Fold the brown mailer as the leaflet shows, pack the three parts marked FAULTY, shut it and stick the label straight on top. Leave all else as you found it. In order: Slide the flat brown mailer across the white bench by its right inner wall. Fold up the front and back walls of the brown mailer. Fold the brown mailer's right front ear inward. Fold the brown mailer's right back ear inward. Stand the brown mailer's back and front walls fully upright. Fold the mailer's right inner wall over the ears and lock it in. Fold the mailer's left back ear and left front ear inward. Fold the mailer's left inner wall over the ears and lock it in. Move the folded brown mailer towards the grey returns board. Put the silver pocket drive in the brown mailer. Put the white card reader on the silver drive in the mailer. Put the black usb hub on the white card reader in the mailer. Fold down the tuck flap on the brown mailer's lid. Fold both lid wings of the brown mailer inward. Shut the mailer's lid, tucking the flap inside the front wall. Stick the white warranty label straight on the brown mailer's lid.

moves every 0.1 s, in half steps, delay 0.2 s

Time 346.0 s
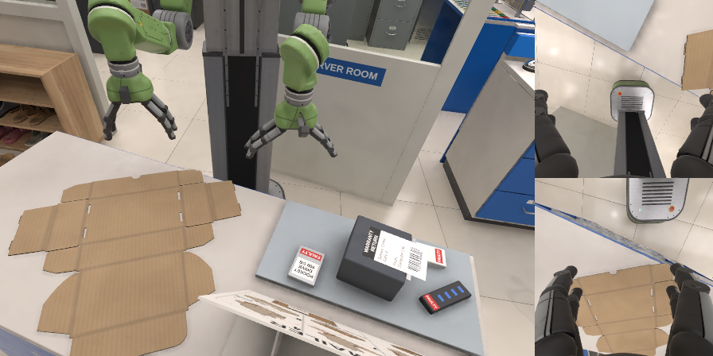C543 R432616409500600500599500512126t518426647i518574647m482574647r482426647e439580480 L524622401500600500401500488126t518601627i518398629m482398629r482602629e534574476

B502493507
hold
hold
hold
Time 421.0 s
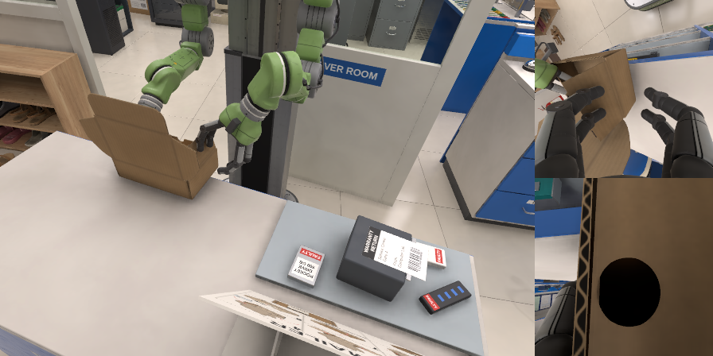C543 R419637407471554421593495463003t519486644i518505645m482506645r482487645e448605532 L476622397445583507574552458052t518536646i518468646m482464647r482535647e533601459

Ri499474484m499462470r499538474 L455534491486480488500i500494501m500501500
L467528489465482481500i500494501m500501500
L480522491454482475500i500495501
L489516494450484475500
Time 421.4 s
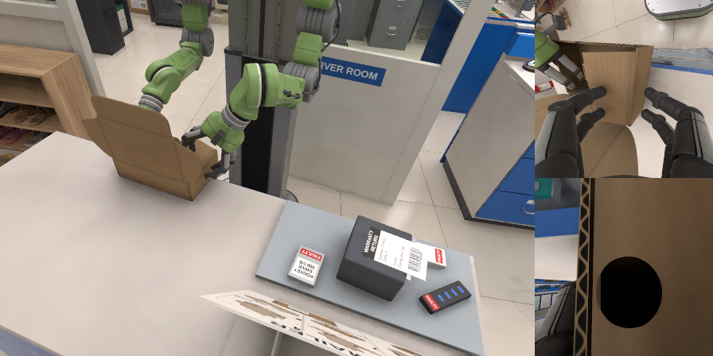C543 R419637407471554421593496463003t519486644i518505645m482506645r482487645e448605532 L468627395449586500582548468054t518536646i518465646m482464647r482535647e531603460

L494512494451486477500i500499500
L496508495469492485500
L496504498487498495500i500502500
Li500503500
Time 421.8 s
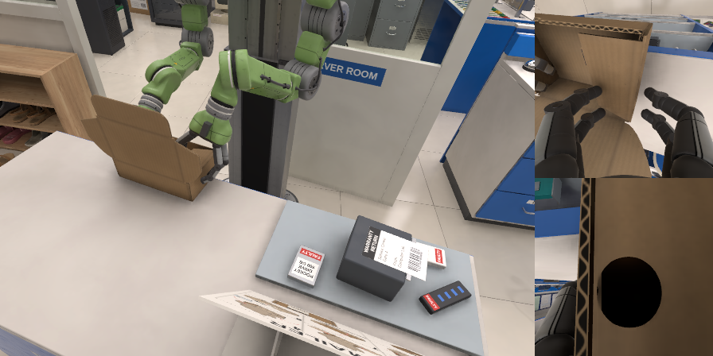C543 R419637407471554421593496463003t519486644i518505645m482506645r482487645e448605532 L467630393466588466591523466059t518536646i518461647m482464647r482535647e535604469

hold
Li500504500
Rt500525487i499472483m499460468r499539473 Lt500498500i500501500m500502500r500498500
Rt500526485i499470481m500459466r499540471 L499504497497500496500t500495500i500500499m500505500r500495500
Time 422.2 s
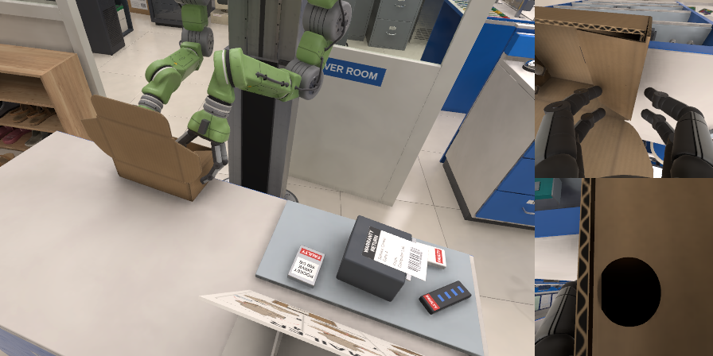C543 R419637407471554421593496463003t519486644i518505645m482506645r482487645e448605532 L467630393466587464591521465058t518536646i518462647m482464647r482535647e535605469

Rr499541471 L500506496493498496500m500505500
L500508496491498495500t500495500m500505500r500495500
L500510496491498495500t500495500i500500501m500505500r500495500
L499510497489498494500t500495500m500505500r500495500
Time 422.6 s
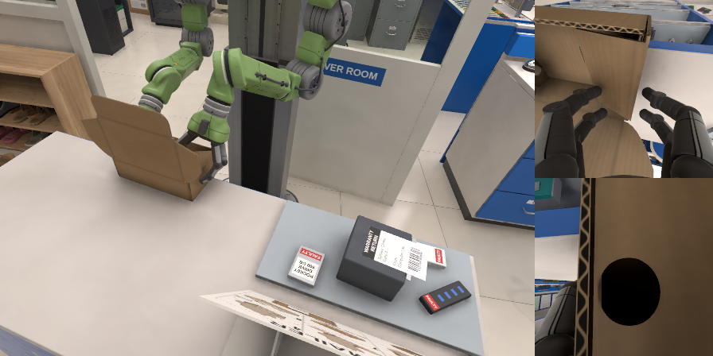C543 R419637407471554421593496463003t518486644i518505645m482506645r482487645e448605532 L467631393468586461592519465055t518531647i518460646m482468647r482531647e536605470

L499510497489500491500t500495500m500505500r500495500
L499512497488500489500t500495500i500501500m500505500r500495500
L497512496488498489500t500495500i500501500m500505500r500495500
L499512497489498491500t500495500i500501500m500505500r500495500
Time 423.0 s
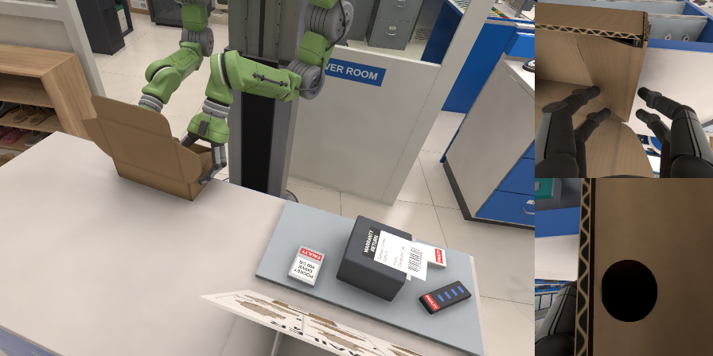C543 R419637407471554421593496463003t518486644i518505645m482506645r482487645e448605532 L467633392473585454593511465050t518524646i518459647m482475647r482524647e537605471

L499512497490500492500t500495500i500501500m500505500r500495500
L499512497492500493500t500495500i500501500m500501500r500495500
L500514496493500492500t500495500r500495500
L502514496t500495500r500495500
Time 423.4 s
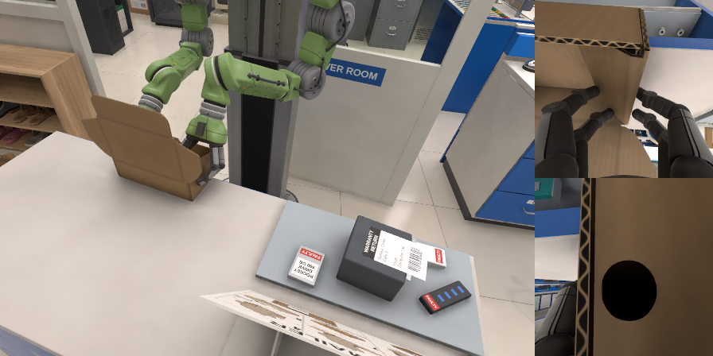C543 R419637407471554421593496463003t518486644i518505645m482506645r482487645e448605532 L467635391477583449593504465044t518519646i518459647m482478647r482519647e537606472

L501512498t500501500r500495500
L501510498r500495500
L501508498t500496499i500506500m500507498r500494498
L501508498t500482493i500526495m500525490r500478489
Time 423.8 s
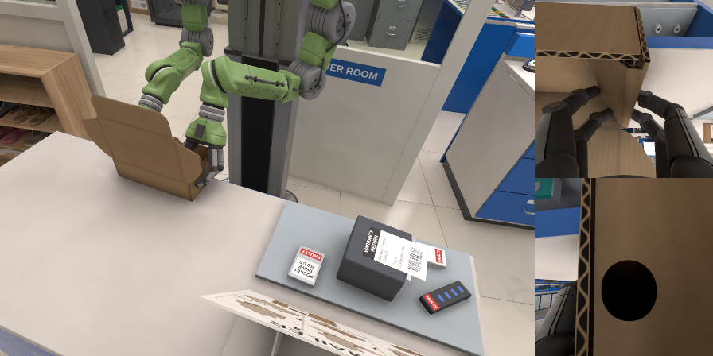C543 R419637407471554421593496463003t518486644i518505645m482506645r482487645e448605532 L468636391479582446594501465041t518516647i518459647m482477647r482514647e538606472

L501508498t500472485i500542486m500540479r500464477
L500506500t500472483i500541482m500543474r500461472
L499506502500500500500i500531487m500539477
Li500525490r500464475
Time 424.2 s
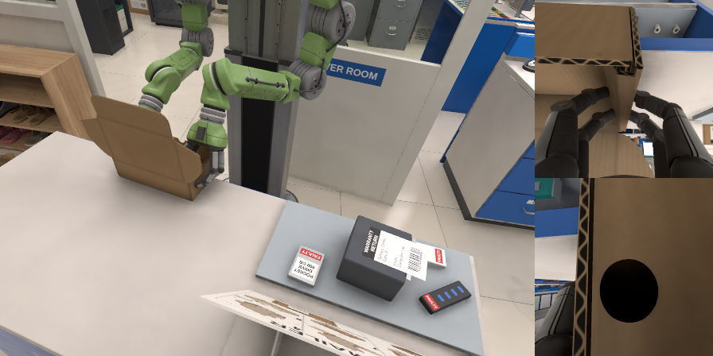C543 R419637407471554421593496463003t518486644i518505645m482506645r482487645e448605532 L469637390479582446594500465016t518509644i518476644m482483645r482509644e538606472

Lt500479487i500514495r500467477
hold
hold
Rt500524487i500474484m500461469r500538474 L495502502488500505500t500482489i500511496m500531483r500471481
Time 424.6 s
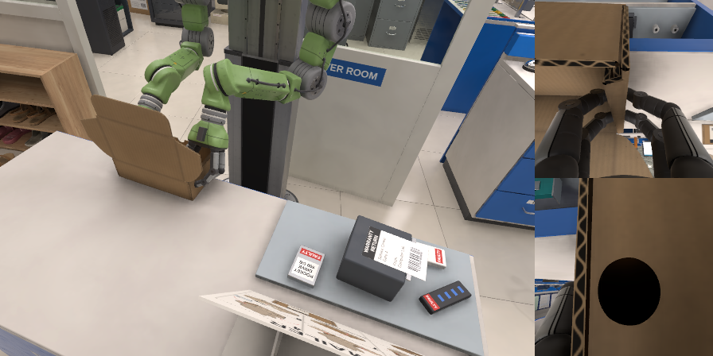C543 R419637407472554421593496464003t518486644i518505645m482506645r482487645e449605532 L469638390480582446593500465003t518505643i518486641m482487643r482505643e538606472

Rt500520490i500479489m500465475r500533479 L494500503474498511500t500486492i500505499m500526487r500476486
Rt500517492i500484492m500469479r500530483 L494500503466498516500t500489494i500500501m500522490r500480489
Rt500515494i500486494m500471482r500527486 L495498502464500516500t500491496i500497502m500520491r500482490
Rt500514494i500488494m500473483r500525487 L493500501464500516500t500493497i500496502m500519491r500483490
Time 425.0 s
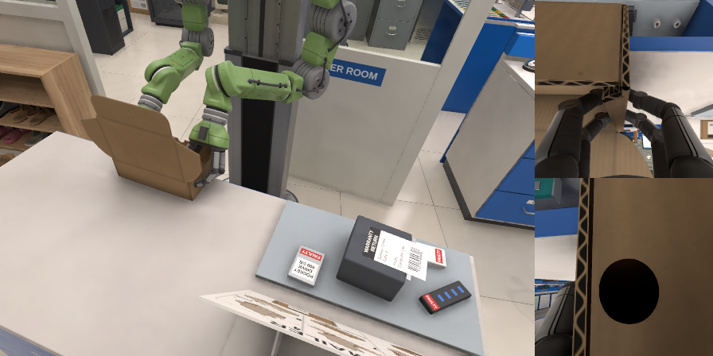C543 R419637407472554421593496464003t518485645i518505645m482506645r482487645e449605532 L469638390477572435594499465004t518505642i518485642m482486645r482505644e544607477

Rt500513495i500489495m500474484r500524488 L492502502464500515500t500495498i500497501m500518492r500485491
Rt501512495i500490495m500476485r500523488 L492508502473500512500t500495498i500501499m500517492r500487492
Ri500490496m500476486r500522489 L492512502481502510500t500496499i500501499m500516493r500488493
Rt501511496i500491496m500477487r500521490 L493520501487500507500m500515493
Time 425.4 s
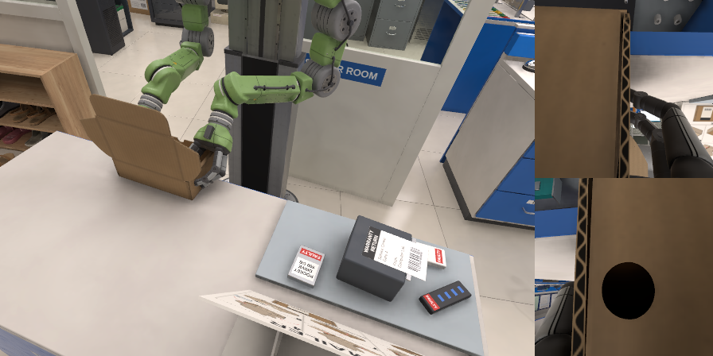C543 R419637407472554421593496464004t518485645i518505645m482506645r482487645e449604533 L469638390472556422594499465008t518505642i518481644m482485645r482505644e551607481

L494530499490500506500t500494497i500499500m500513494r500487493
Ri500492496m500478487 L495532497
Rm500478488r500521491 Li500498501r500486493
Ri500492497m500479488 Lm500511495r500486493
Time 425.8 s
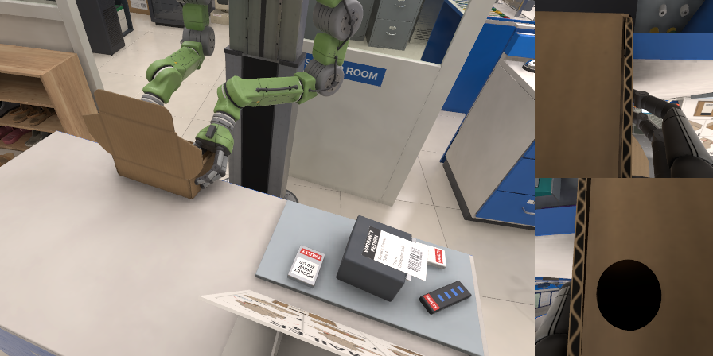C543 R420636407471552420593496464004t518484645i518505645m482506645r482486645e449604533 L468638391468553421593502463011t518509644i518482643m482488644r482508644e552607481

hold
Rt500508497i500494498m500484492r500516494 Lt501489495i500503499m500514493r500483491
Rt500503499i500498499m500494498r500506498 Lt501486493i500508497m500519490r500479488
Rt500499500i500501500m500501500r500499500 Lt501485493i500509497r500478488
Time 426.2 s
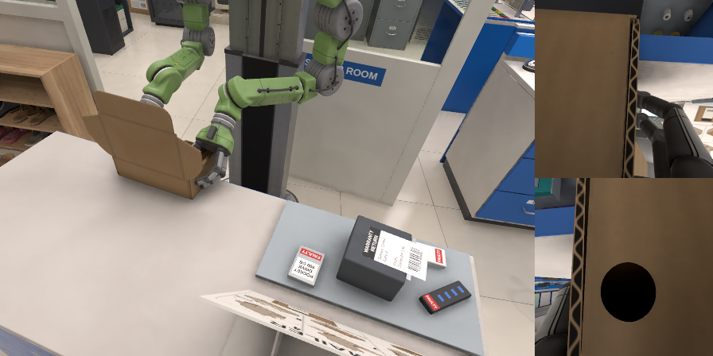C543 R420637407471552420593496464004t518484645i518505645m482506645r482486645e449604533 L468638391467554423593505464012t518510644i518481643m482488644r482508644e552607481

Rt500499500m500501500 Li500506498
Rt500499500i500502500m500502500r500499500
Rt500499500i500503500m500502500r500499500
Rt500495500i500508500m500508500r500495500
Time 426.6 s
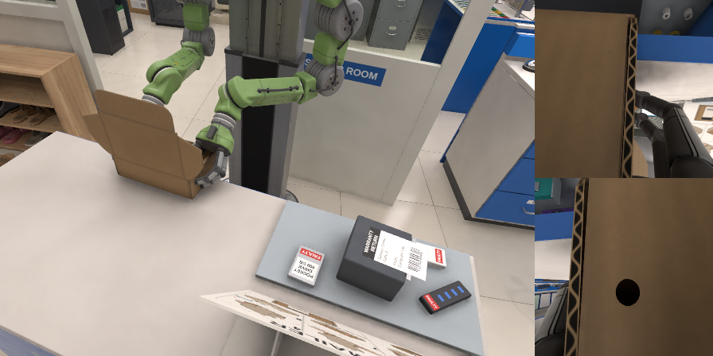C543 R420638408472554421593495464008t518481646i518506645m482507645r482483646e449605533 L468638391468553421593502463005t518508643i518487641m482488644r482508644e552607481

Rt500487500i500520501m500518501r500487500
Rm500517501
Rt500495501i500513501m500513501r500494501
R493504496t500501500
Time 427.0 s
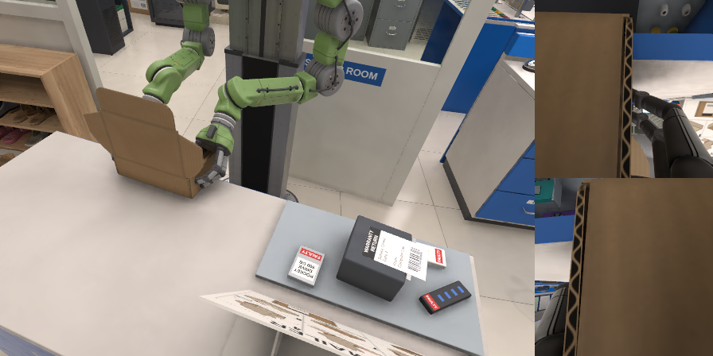C543 R420638408472555421593495464035t518470646i518522646m482522646r482473646e449605533 L468637391468552421593501463005t518508643i518487641m482488644r482508644e552607481

R495486497496500503500t500503500i500503500 L497526496494496503500
R496466495498500504500 L497522496496496503500
R495460497512500500500 L501516494496498503500
R496466500529500493500 L503510495497498505500
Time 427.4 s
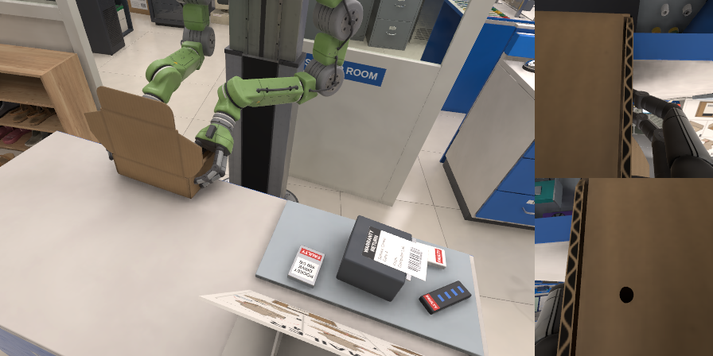C543 R420636408472554421593495464040t518471646i518527646m482527647r482472647e449604533 L468638391468553421593501463005t518507643i518486642m482486644r482506644e552607481

R499472502541498488500 L504506497499498506500
R500472504543498487500 L502502496500498504500
R501470507543498487500 L501500498
R501466510543500487500
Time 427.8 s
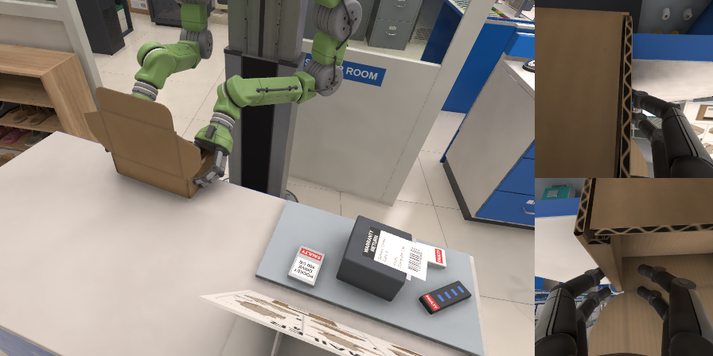C543 R419629409477573436593499464040t518472646i518528646m482528647r482472647e447605522 L468638391468555423593503463005t519506643i518485642m482486644r482506643e552607481

R505458516543500485500 Lt500491495i500507497m500522489
R510454519541500484500 Lt500492496i500509497
R508466514526500489500
hold
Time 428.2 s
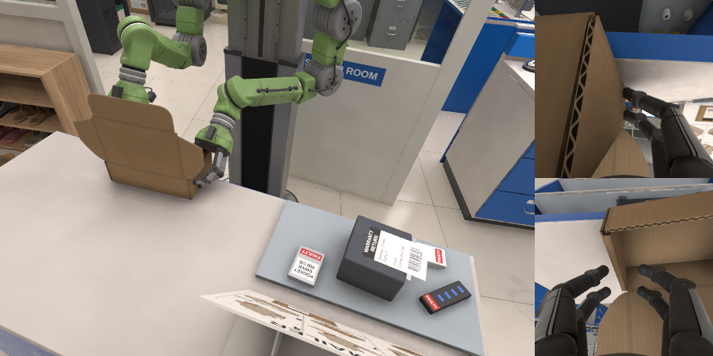C543 R420622413485591460593500464040t518472646i518528646m482528647r482472647e444601504 L468638390468554422593504464005t519504642i518483642m482486644r482505643e552607481

Lt500497499i500501500m500515494r500489494
R502498501501500498500 Lt500498499
hold
hold
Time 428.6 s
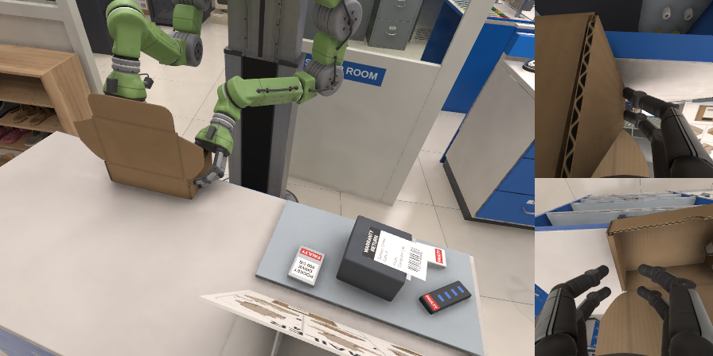C543 R421620414487593465593500464040t518472646i518528646m482528647r482472647e443600501 L468638390468554422593504464006t519505643i518482643m482485645r482506643e552607482

Lr500489495
hold
R501500503 L502500501
L504498502
hold
R501500503
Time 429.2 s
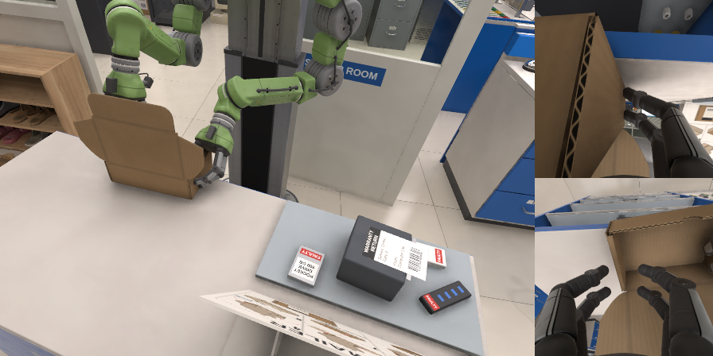C543 R421620414487593465593500465040t518472646i518528646m482528647r482472647e443600501 L468638390468554422593504464006t519505643i518482643m482485645r482506643e553607482

hold
hold
R499494502e501492503 L501496503e500492500
R499482502e501478503 L501482503e500478500
R502464501e501464503 L499464502e500464500
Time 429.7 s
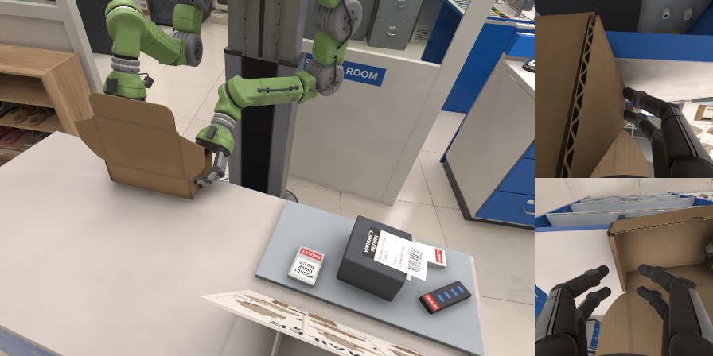C543 R421620414487593465593500465040t518472646i518528646m482528647r482472647e444599501 L468638390468554422593504464006t519505643i518482643m482485645r482506643e553606482

R504452502e500456500 L500452500t500495498i500505498m500518492r500486493e500458500
R501448503e499454497 L502448501t500493497i500508497m500520490r500484492e500456500
R501452503e500456500 L501452503t500491496i500511496m500523489r500482490e500456500
R502464501e501460503 L501464503m500523488e500456500
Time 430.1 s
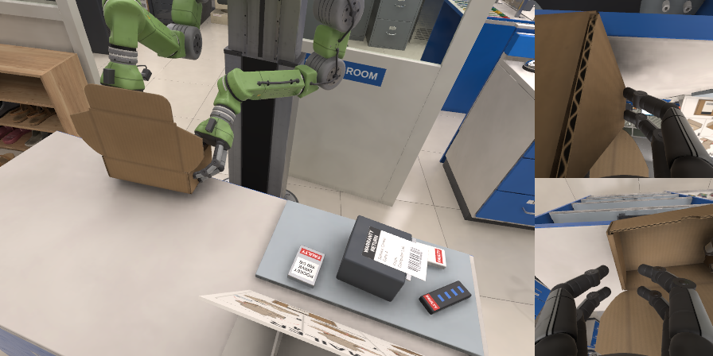C543 R421611414487593465593500465040t518472646i518528646m482528647r482472647e443591501 L468628390468554422593504464006t519505643i518483642m482485645r482506643e553598482

R502482501e502476505 L501480503e500472500
L502494501
hold
hold
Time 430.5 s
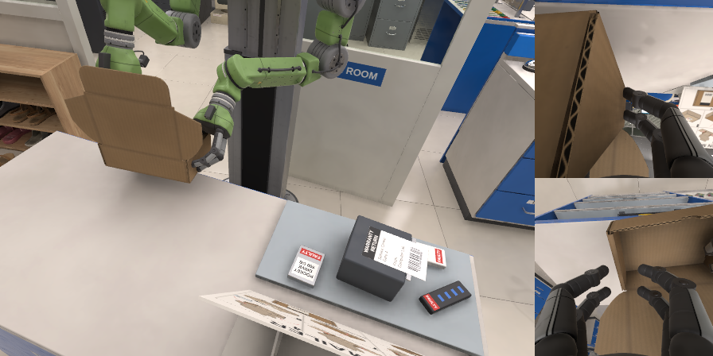C543 R421607414487593465594500465040t518472646i518528646m482528647r482472647e444585502 L468624391468554422593503464005t519504643i518483642m482486644r482505643e553592482

hold
hold
B501507500
Li500510496 B504519500
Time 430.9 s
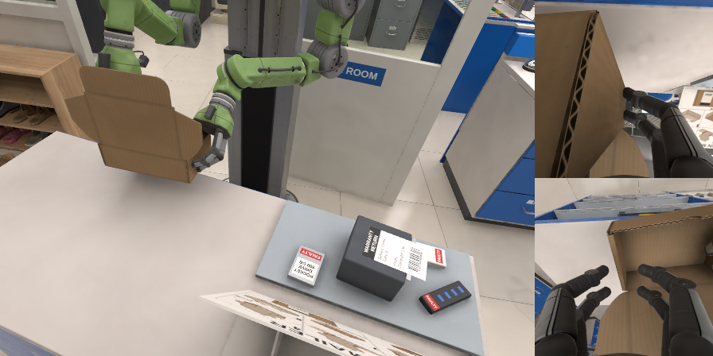C543 R421607414487593465593500465040t518472646i518528646m482528647r482472647e444585501 L468624390468554422593504464005t519504643i518483642m482486644r482505643e553592482

B507533500
B510544500
B512553500
Lr500483491 B512556499
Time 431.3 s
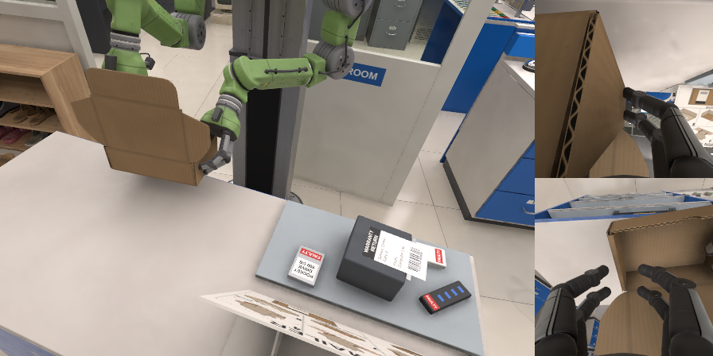C543 R430607408487593465594499465040t518472646i518528646m482528647r482472647e454585495 L478623385468554422593503464005t519504643i518483642m482486644r482505643e563592476

B511553499
B510546500
B508536500
B505522500
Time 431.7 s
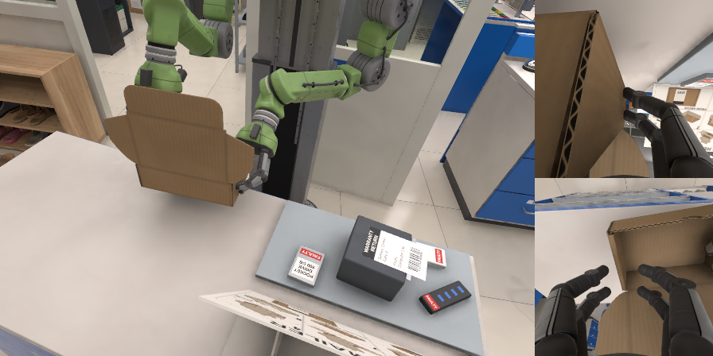C543 R453606394486593465593500464040t518472646i518528646m482528647r482472647e473585483 L501624370468554422593504464005t519504643i518483642m482486644r482505643e582592463

Li500511495
Lt500493496
hold
hold
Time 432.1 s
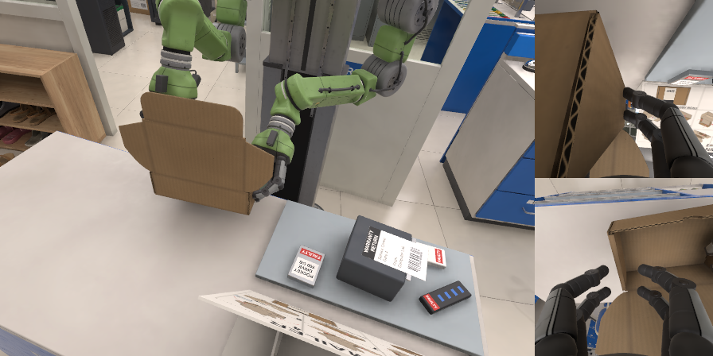C543 R455607392487593465593500464040t518472646i518528646m482528647r482472647e478585480 L503624369468554422593504464005t519504643i518484642m482486644r482505643e587592460

hold
Li501510496
hold
L502500501
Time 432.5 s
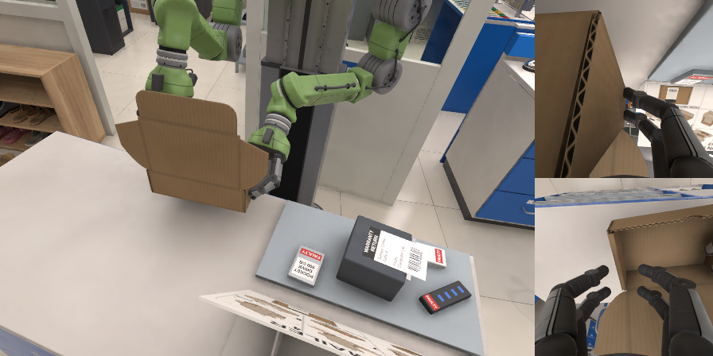C543 R455607393487593465593500464040t518472646i518528646m482528647r482472647e478585480 L502624369468554422593503464005t519505643i518484642m482486644r482505643e587592460

hold
hold
R492478502500488500500 L491512479
R485460498500474500500 L484528455500498500500
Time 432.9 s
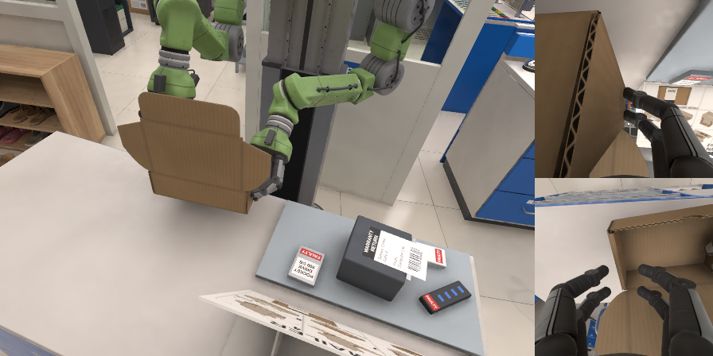C543 R455607392487593465593500464040t518472646i518528646m482528647r482472647e478585480 L502624369468554422593504464005t519505643i518484642m482486644r482505643e587592460

R479468493499462502500 L483538447r501483492
R477490492501458503500 L485538457500498500500
R474502493501456503500 L490536476m501523488
R473504494502454501500 L497534494m501523488r501483491
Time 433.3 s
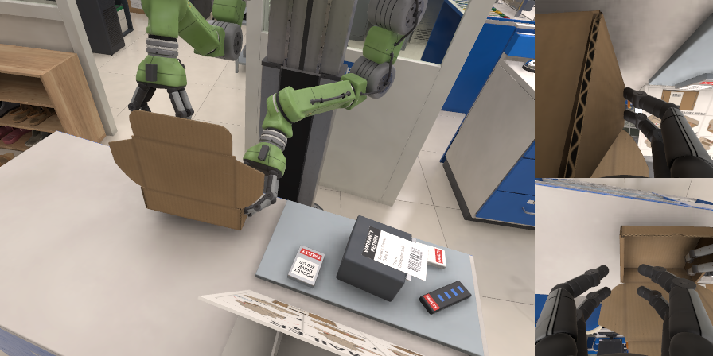C543 R451601391495593463599501488040t518472646i518528646m482528647r482472647e476583477 L499631359469554422594503465005t519505643i518484642m482486644r482506644e579594456

R475504495499454502500 L501528503i501510495m501523488r501483491
R475502495499456502500 L503518504i501510495m501523488r501483491
R475502491499456502500 L503510504m501523488r501483491
R475498486500454500500 Li501510496m501523488r501483491
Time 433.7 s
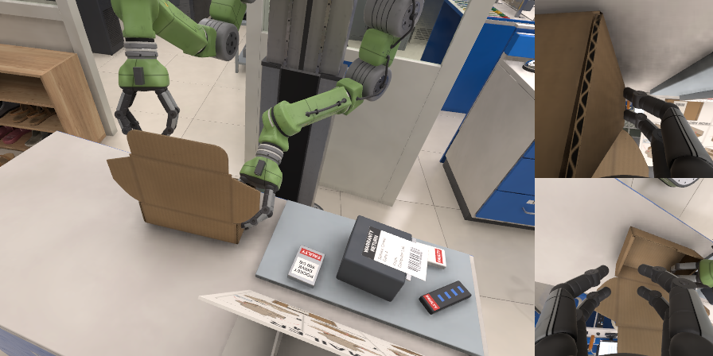C543 R445602389508593464597501524040t518472646i518528646m482528647r482472647e473581473 L499637359469554422594503465005t519504643i518484642m482486644r482506644e578595455

R478498486500454500500 Lt499498499i501502499m501516493r501491496
R477496483500456500500 Lt499497498i501505498m501518491r501488494
R479494479500456500500 Lt500498499i501503499m501516493r501491496
R480490478498456499500 L502498501t500496498i501505498m501518491r501488494
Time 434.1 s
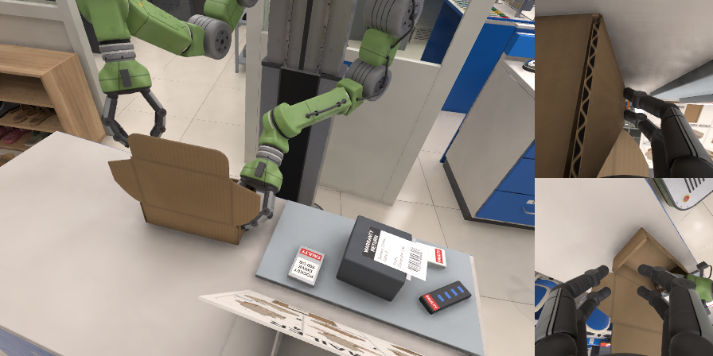C543 R441602386519593469584501554040t518472646i518528646m482528647r482472647e467577465 L499638358469554422594503465006t518505643i518483642m482486644r482506644e578595455

R482488474498454499500 Lt500498499i501502499m501515493r501491496
R483486472498454499500 Li501502499m501515493r501490496
R482484470497456496500 Li501502499m501515493r501490496
R482484470497456496500 Li501503499m501515493
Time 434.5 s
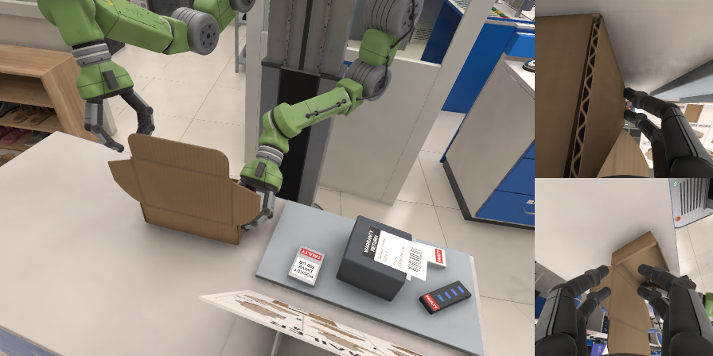C543 R437600380530592476562500578040t518472646i518528646m482528647r482472647e460570456 L499638358469554422594503465007t518505643i518483642m482486644r482506644e578595455

R482484470499456497500 Li501503499m501515493r501490495
R486486472498458499500 Li501503499m501515493r501490495
R494490483498472499500 Lm501515493r501490495
Lm501515493
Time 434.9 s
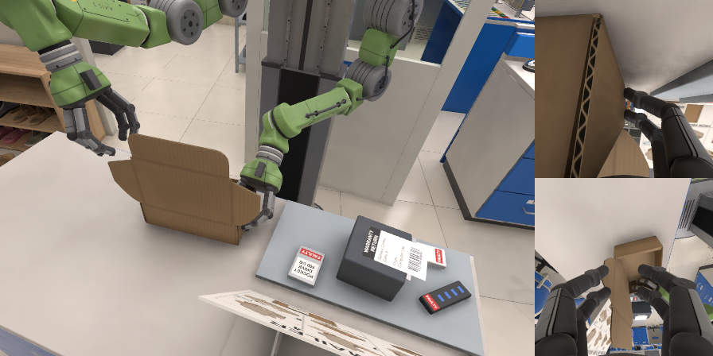C543 R434598374538591485538499592040t518472646i518528646m482528647r482472647e452559445 L499638358469554422594503465006t518505643i518483642m482486644r482506644e578595455

hold
hold
R501498503
Li500502500m500511495r500493497
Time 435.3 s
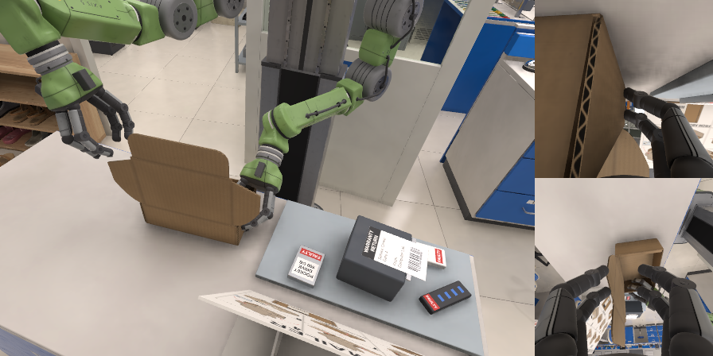C543 R434597374539591487534499594040t518472646i518528646m482528647r482472647e452558444 L499637358469554422594503465006t518505643i518483642m482486644r482506644e578595455

Lt500499500i500501500m500504499r500497499
Lt500501500i500499500m500499500r500501500
Lt500502500i500499500m500499500r500501500
Lt500502500i500498500m500499500r500502500
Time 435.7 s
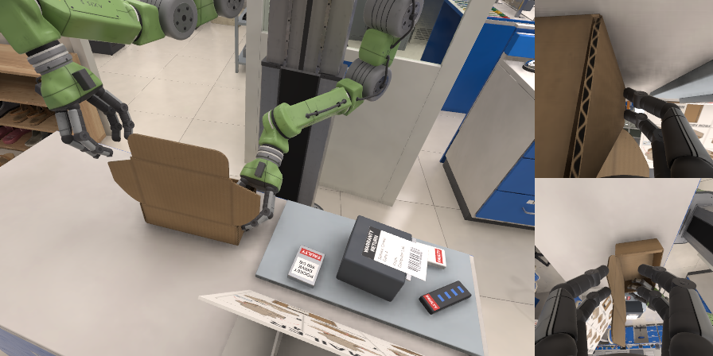C543 R433597373539591487534499594040t518472646i518528646m482528647r482472647e452558444 L499638358469554422594503465008t518506643i518482642m482484645r482507644e578595455

Lt500503500i500497500m500498500r500502500
Lt500508501i500493501m500494500r500508501
Lt500517503i500485503m500487501r500518502
Lt500522503i500479504m500482502r500523502
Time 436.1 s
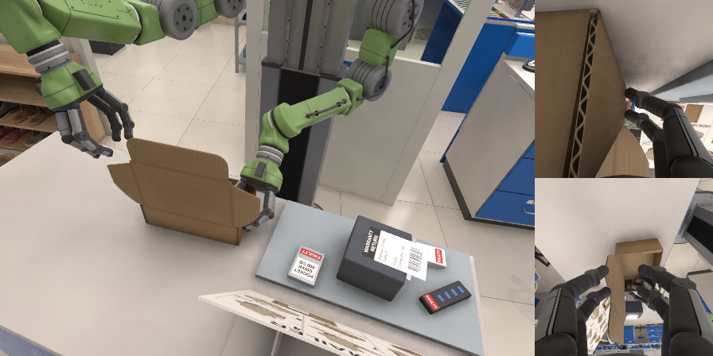C543 R433597374539591487534499594040t518472646i518528646m482528647r482472647e452558444 L499637358469554422594503465016t518511643i518479642m482481645r482511644e578595455

Lt500523502i500477503m500480501r500523501
Lt500521500i500478501m500480500r500521500
Lt500519500i500479500m500481500r500520500
Lt500518500i500482500m500482500r500519500
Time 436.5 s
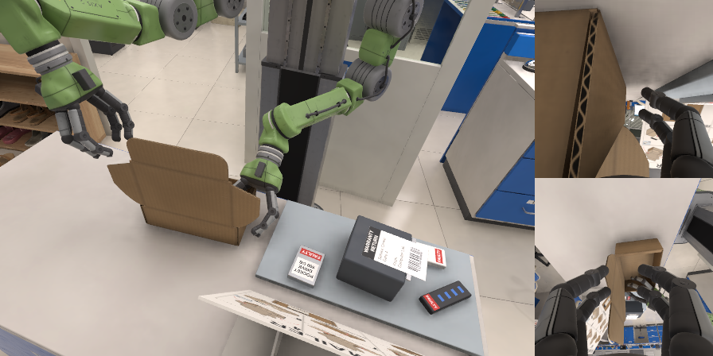C543 R433597374539591487534499594040t518472646i518528646m482528647r482472647e452558444 L499637358469554422594503465076t518541646i518450647m482456647r482540646e578595455

Li500489500m500489500
Li500497500m500496500
Li500502500
L502498501i500504500
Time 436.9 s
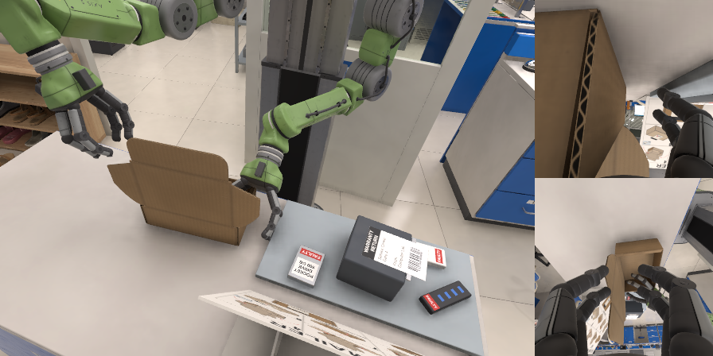C543 R433597374539591487534499594040t518472646i518528646m482528647r482472647e452558444 L499637358469554422594503465102t518555647i518437647m482443647r482555647e578595455

L499488502i500504500
L499478502503500499500i500504500
L498472504515496494500i500504500
L498474504527492488500
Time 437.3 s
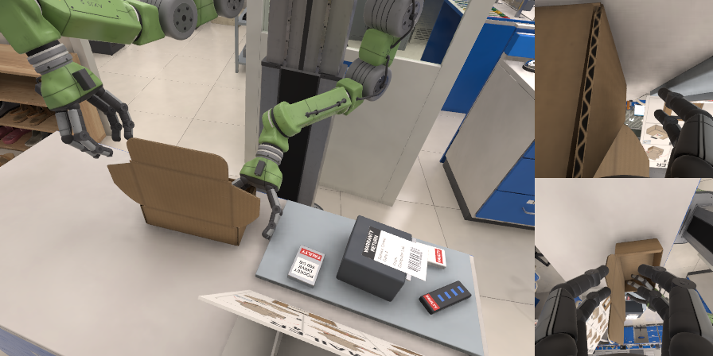C543 R433597374539591487534499594040t518472646i518528646m482528647r482472647e452558444 L498635358469555422594503465099t518556647i518441647m482444647r482556647e578595455

L494472503533490486500
L494474503536490485500
L495470504538492485500
L497468505539492487500
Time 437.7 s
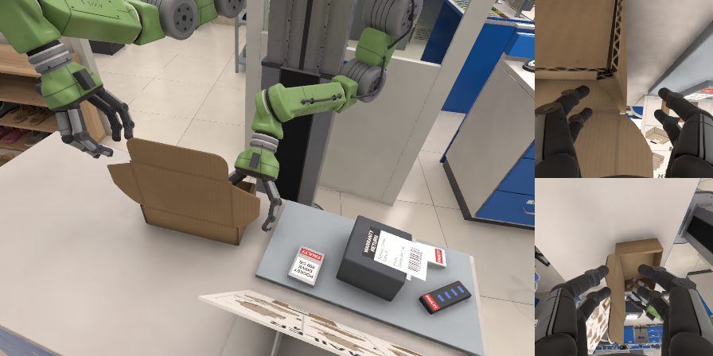C543 R433597374539591487534499594040t518472646i518528646m482528647r482472647e452558444 L497630359481575436596501472097t518556646i518443647m482444647r482556647e570594449

L503462511539494487500
L509460516539494487500
L523462517539492492500
L537468516538488493500
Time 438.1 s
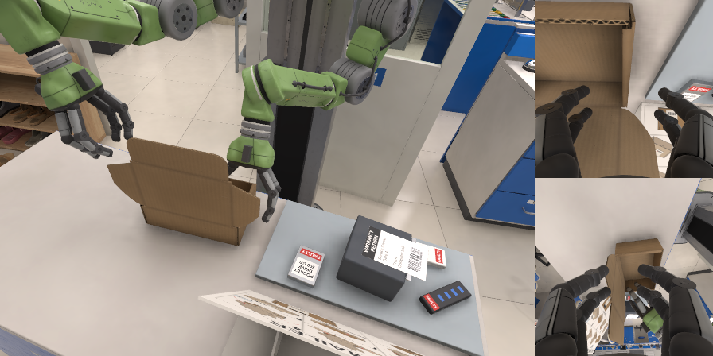C543 R433597374539591487534499594040t518472646i518528646m482528647r482472647e452558444 L498623363490590458597500477097t518556646i518443647m482444647r482556647e560590440

L553474511535482494500
L560480508535478494500
L561484502531474497500
L558486498529470498500
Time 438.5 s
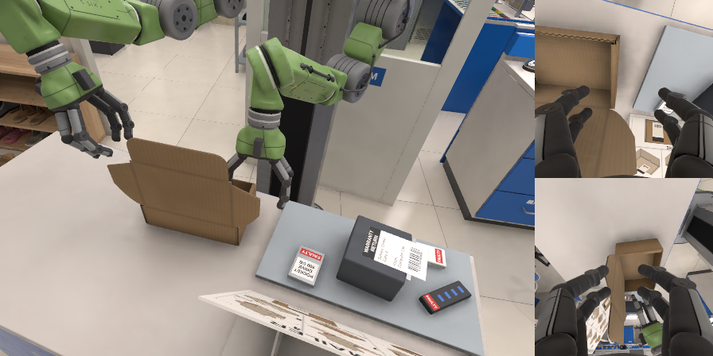C543 R433597374539591487534499594040t518472646i518528646m482528647r482472647e452558444 L509618365496598481599502490097t518556646i518443647m482444647r482556647e557585433

L551490490524466497500
L544492483517464498500
L537492479512462500500
L531494476509462500500
